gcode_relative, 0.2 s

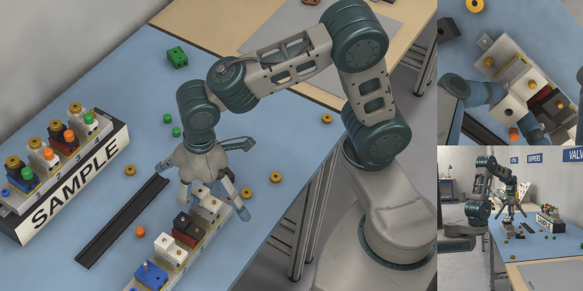R 435 164 116, 0 0 -100, -1 100 0, 24, tips 0 -21 156, 109 0 151, 0 22 157, -108 0 151. Base. Camera -19 742 1149, 37 -52 -77, -82 -57 0

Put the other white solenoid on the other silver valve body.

G91 G1 X-0.5 Y-0.3 Z-4.0 A0.0 B0.0 C0.0 S9.5
